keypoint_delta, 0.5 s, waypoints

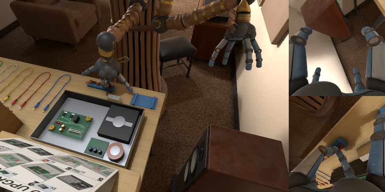R -203 708 659, -15 99 4, -29 0 -96, 0, tips 0 -7 177, 140 0 163, 0 8 178, -142 0 161. L 424 524 616, -2 82 -58, -100 0 2, 195, tips 0 110 179, 110 0 179, 0 -110 179, -110 0 179. Base. Camera 753, 0 78 63, 100 0 0

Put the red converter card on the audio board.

R498456493t500526480i489500508m500463468r515500511 L500500500 B500500500
